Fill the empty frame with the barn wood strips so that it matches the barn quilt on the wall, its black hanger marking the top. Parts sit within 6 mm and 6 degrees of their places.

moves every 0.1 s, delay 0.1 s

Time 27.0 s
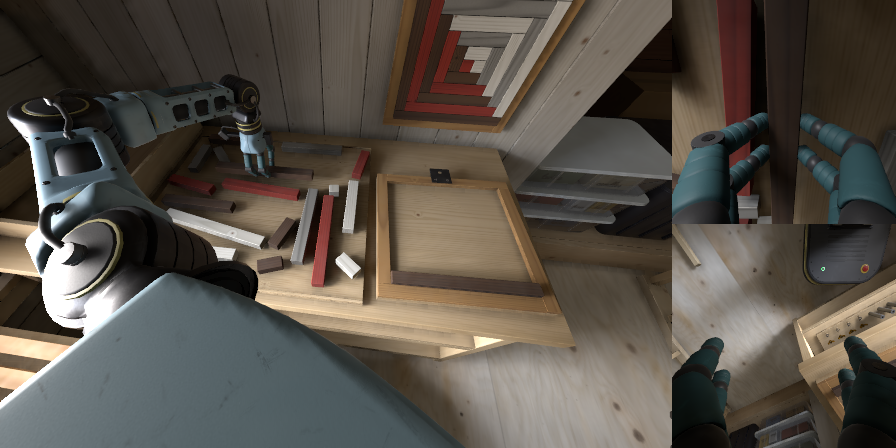C555 R608585228500600500421500562112t519434631i519566631m481566631r481434631e602552155 L446621387500600500512500599024t519520630i519480631m481480631r481520631e409550322 E538555

L500477499
hold
hold
hold
hold
B501497498
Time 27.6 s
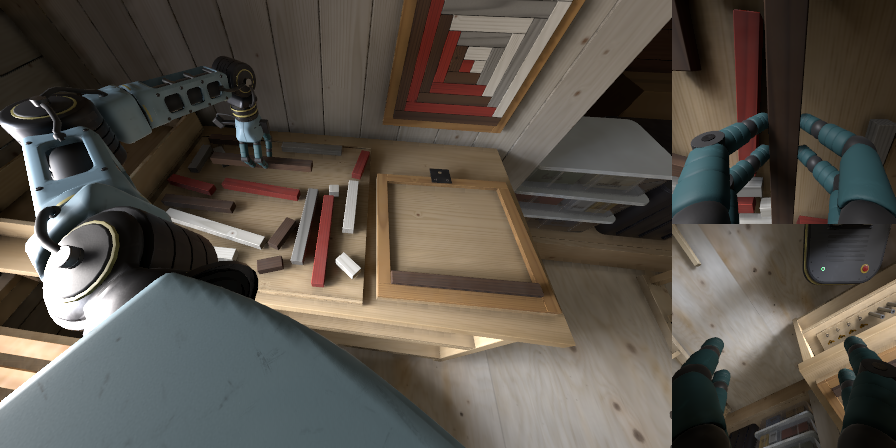C555 R608585228500600500421500562112t519434631i519566631m481566631r481434631e602552155 L446614387500600500512500599024t519520630i519480631m481480631r481520631e408550321 E538555

B504487493
L500498499 B509472485
B514458478
B517447472
B518442470
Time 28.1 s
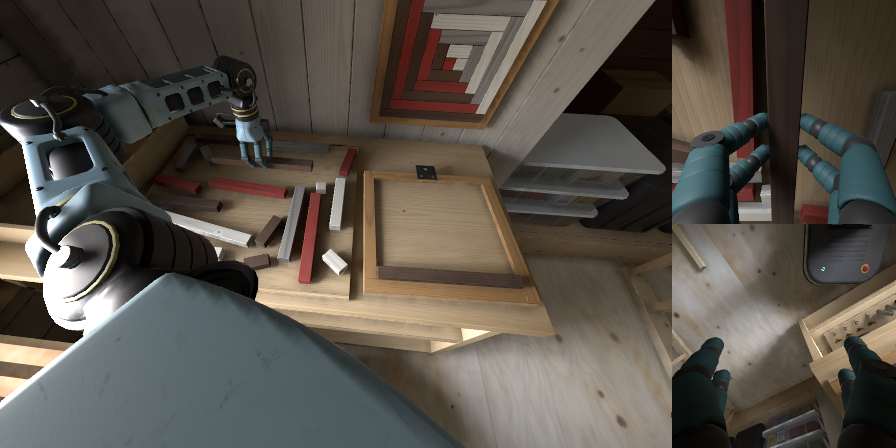C555 R610585227500600500421500562112t519434631i519566631m481566631r481434631e606552151 L447614387501600500512500599024t519520630i519480631m481480631r481520631e415550320 E538555

B518441469
B517446472
B514455476
B510468483
B505482490
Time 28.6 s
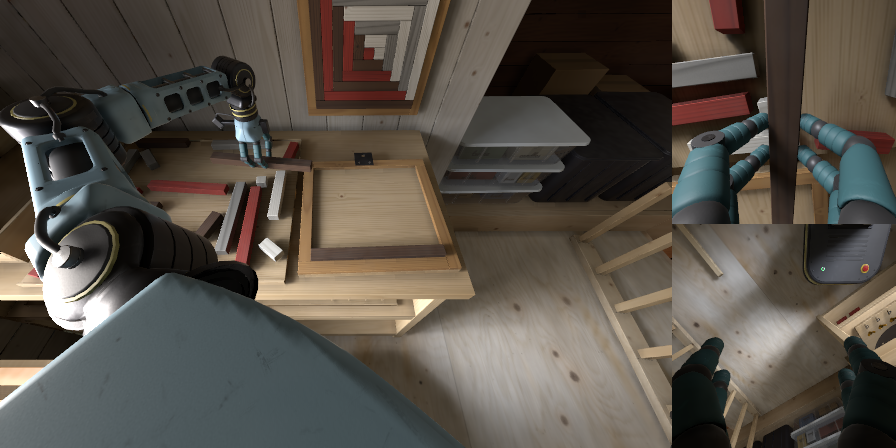C555 R608585228500600500421500562112t519434631i519566631m481566631r481434631e601552155 L445613387500600500512500599024t519520630i519480631m481480631r481520631e407550321 E538555

hold
hold
hold
hold
hold
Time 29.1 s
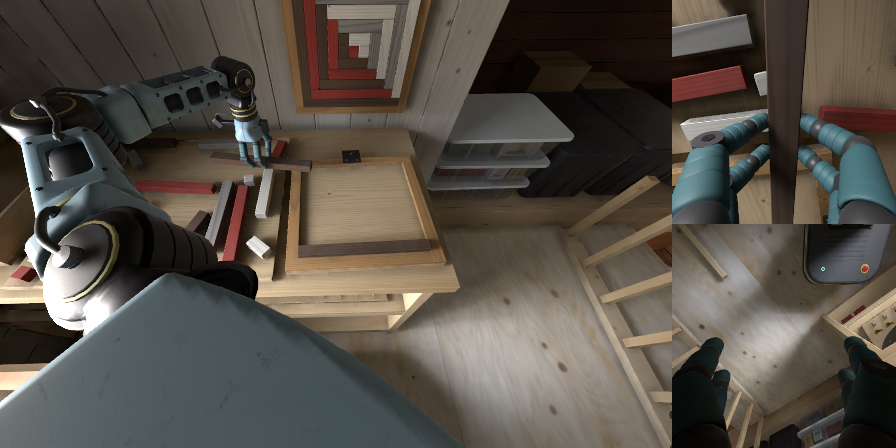C555 R609585228500600500421500562112t519434631i519566631m481566631r481434631e603552154 L446614387500600500512500599024t519520630i519480631m481480631r481520631e409550321 E538555

hold
hold
hold
L505499495500502500500
L511499492500504500500
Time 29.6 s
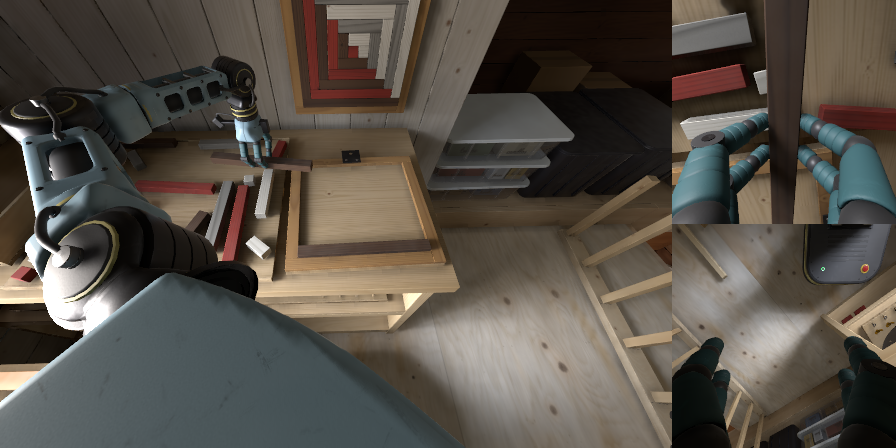C555 R608585228500600500421500562112t519434631i519566631m481566631r481434631e602552155 L446614387500600500512500599024t519520630i519480631m481480631r481520631e408550321 E538555

L515499488500509500500
L516499488500513500500
L517499487500518500500
L518499486500522500500
L520499484500524499500
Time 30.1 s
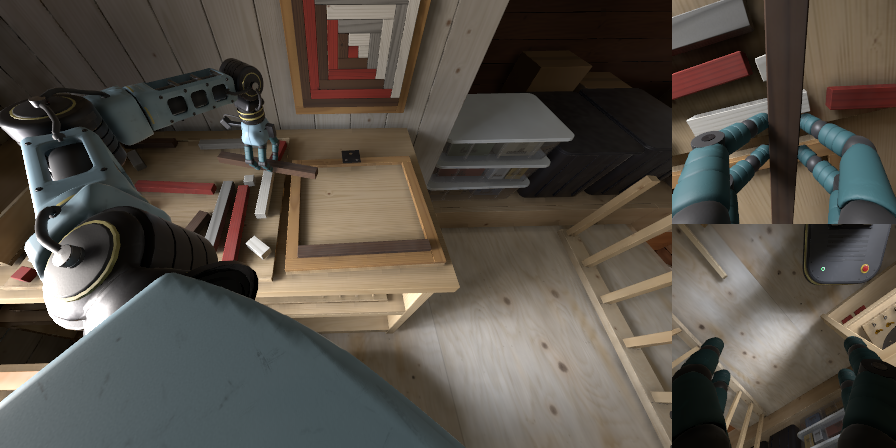C555 R608585228500600500421500562112t519434631i519566631m481566631r481434631e602552155 L451614383500600500525500597024t519520630i519480631m481480631r481520631e408550321 E538555

L520499484500524499500
L520499484500524499500
L520499484500524500500
L521499484500525500500
L521499484500525500500
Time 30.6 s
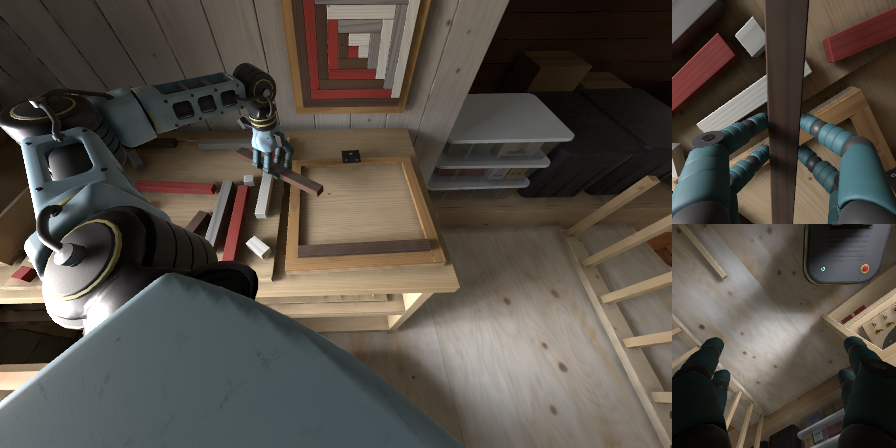C555 R608585228500600500421500562112t519434631i519566631m481566631r481434631e602552155 L459614377500600500557500582024t519520630i519480631m481480631r481520631e408550321 E538555

L521500485500524500500
L520501485500524500500t500490497i500519493m500520492r500481493
L520503484500524500500
L520505484499524499500
L520506484499524499500
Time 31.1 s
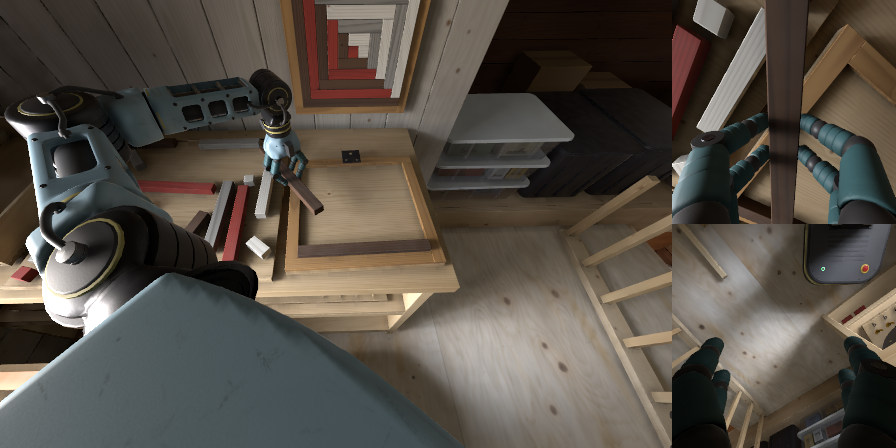C555 R608585228500600500421500562112t519434631i519566631m481566631r481434631e602552155 L468614371499600501582500557024t518520630i519480631m481480631r481520631e410549322 E538555

L520507484499524499500
L520506484500524500500
L520506484500524500500
L518504486500522500500
L516503488500519499500
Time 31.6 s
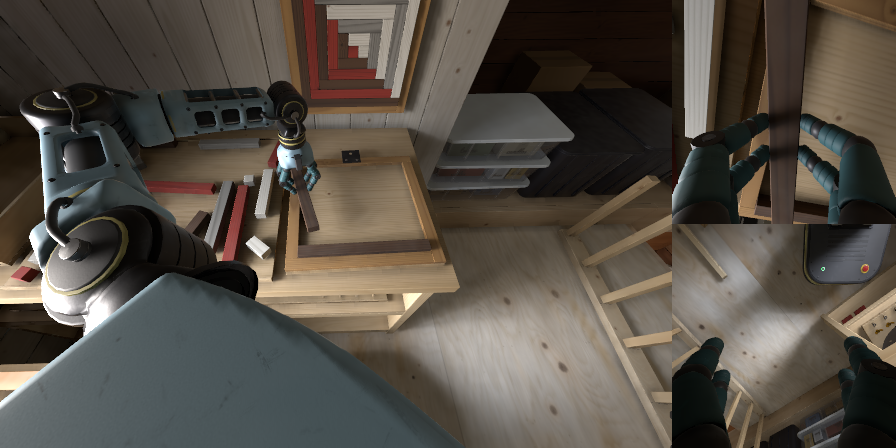C555 R608585228500600500421500562112t519434631i519566631m481566631r481434631e602552155 L477617365500600500597500526024t518520630i519480631m481480631r481520631e413549325 E538555

L512501491500514499500
L509500492500510499500e505496503
hold
hold
hold
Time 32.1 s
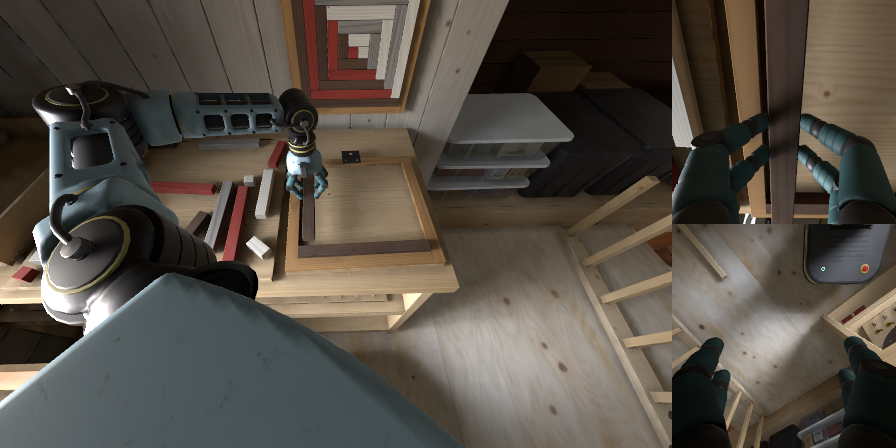C555 R608586228500600500421500562112t519434631i519566631m481566631r481434631e602552154 L482619361500600500600500506024t518520630i519480631m481480631r481520631e415549327 E538555

hold
L500504501
L500510502500499500500
L500514502
L500513500
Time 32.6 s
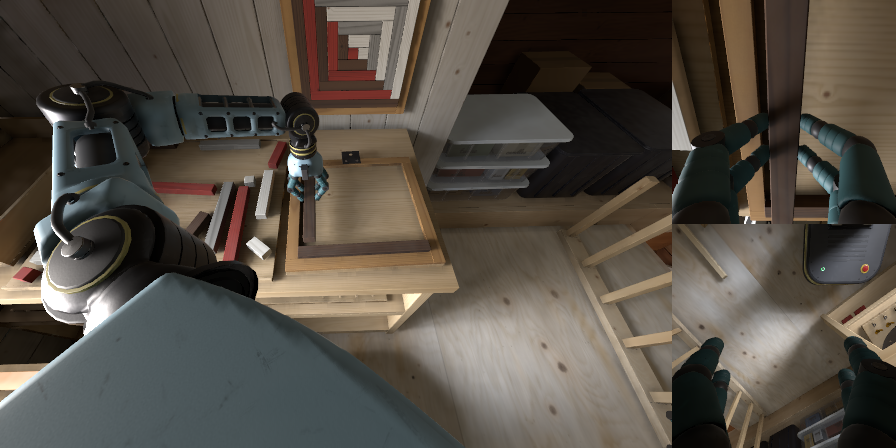C555 R608586228500600500421500562112t519434631i519566631m481566631r481434631e602552154 L482621361500600500600500506024t518520630i519480631m481480631r481520631e415549327 E538555

L500509497
L500505495
L500505496
L500508498
L500510499
